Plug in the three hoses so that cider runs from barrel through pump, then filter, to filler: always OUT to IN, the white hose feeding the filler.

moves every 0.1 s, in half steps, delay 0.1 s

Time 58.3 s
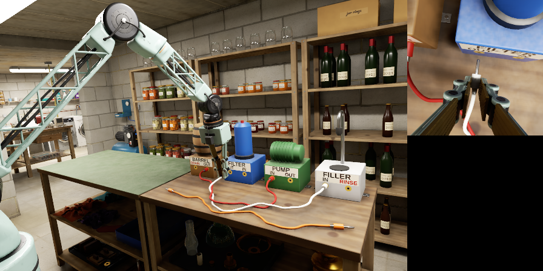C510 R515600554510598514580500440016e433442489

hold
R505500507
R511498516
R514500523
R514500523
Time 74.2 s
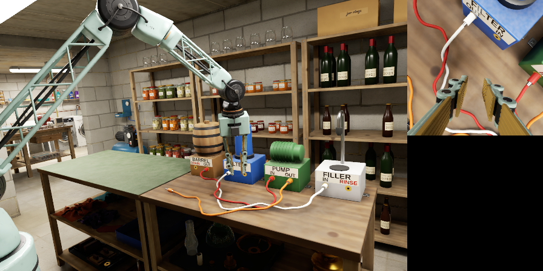C510 R528587527502599517600498499032e439437469

R405504525499460506500
R407504525499460506500
R407506525501458504500
R404506527501458504500
R407506525501460504500
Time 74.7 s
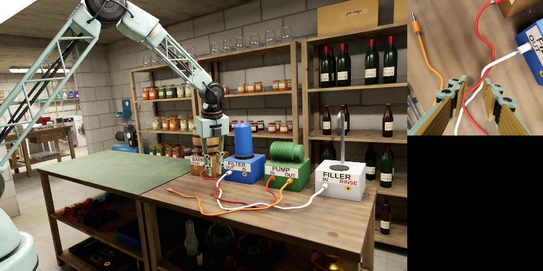C510 R503588533495599516594499535032e428430473

R408510527499460504500
R407510525499460504500
R406512527499460504500
R404516527501462504500
R404518527501466504500
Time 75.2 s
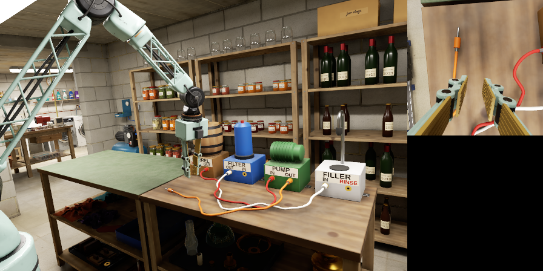C510 R478590540489599513575499567032e418425478

R413518524501476504500
R428516518499486504500
R458512509
R485506504
hold
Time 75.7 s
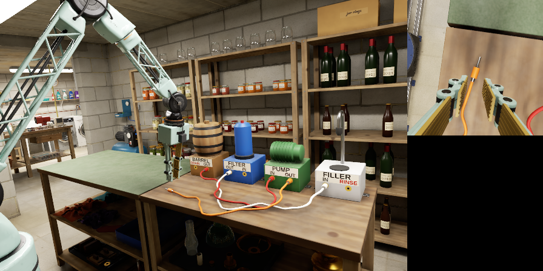C510 R458594545487599511560500580032e410423483

hold
R498514502502510502500
R493526503502520500500
R489534502500524500500
R489532502500522500500
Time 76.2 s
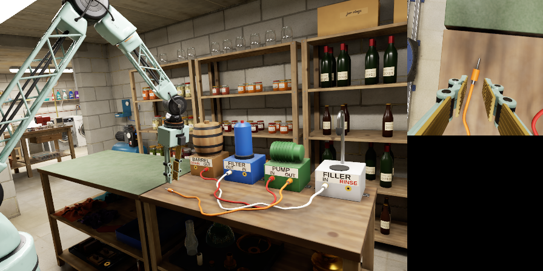C510 R457597545486598512566500575032e411425484

R493542505500514500500
R495548505
R497542506
R497528504
R498512500
